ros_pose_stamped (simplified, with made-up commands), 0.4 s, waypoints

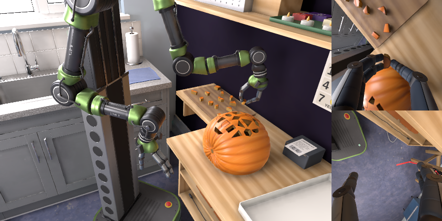R 258 -203 67, 30 -6 -95, 94 -14 31, 126, tips 0 -75 146, 12 74 147, -12 74 147. L 491 339 171, -37 -4 -93, 93 3 -37, 11, tips 0 15 145, 12 -14 147, -12 -12 147. Base. Camera 626 -830 778, -39 76 -52, 90 45 -1
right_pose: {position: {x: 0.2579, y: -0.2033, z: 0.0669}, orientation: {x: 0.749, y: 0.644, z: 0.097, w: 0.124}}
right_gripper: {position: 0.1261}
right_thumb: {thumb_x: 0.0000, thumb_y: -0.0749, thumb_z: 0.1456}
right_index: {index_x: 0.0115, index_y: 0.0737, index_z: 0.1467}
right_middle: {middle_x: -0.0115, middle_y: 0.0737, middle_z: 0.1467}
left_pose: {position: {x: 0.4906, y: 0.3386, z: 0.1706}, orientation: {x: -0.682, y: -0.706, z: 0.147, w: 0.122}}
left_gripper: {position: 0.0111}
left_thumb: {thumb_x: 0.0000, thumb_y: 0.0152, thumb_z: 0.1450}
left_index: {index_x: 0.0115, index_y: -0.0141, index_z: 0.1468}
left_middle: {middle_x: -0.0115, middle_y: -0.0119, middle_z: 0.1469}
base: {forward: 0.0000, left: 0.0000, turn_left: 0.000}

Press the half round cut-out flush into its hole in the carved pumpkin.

right_pose: {position: {x: 0.2579, y: -0.2033, z: 0.0668}, orientation: {x: 0.749, y: 0.644, z: 0.097, w: 0.124}}
right_index: {index_x: 0.0115, index_y: 0.0736, index_z: 0.1468}
right_middle: {middle_x: -0.0115, middle_y: 0.0736, middle_z: 0.1468}
left_pose: {position: {x: 0.5859, y: 0.2232, z: 0.2158}, orientation: {x: -0.781, y: -0.564, z: 0.195, w: 0.182}}
left_gripper: {position: 0.0000}
left_thumb: {thumb_x: 0.0000, thumb_y: 0.0064, thumb_z: 0.1418}
left_index: {index_x: 0.0115, index_y: -0.0075, index_z: 0.1446}
left_middle: {middle_x: -0.0115, middle_y: -0.0041, middle_z: 0.1434}
base: {forward: 0.0001, left: 0.0001, turn_left: 0.000}
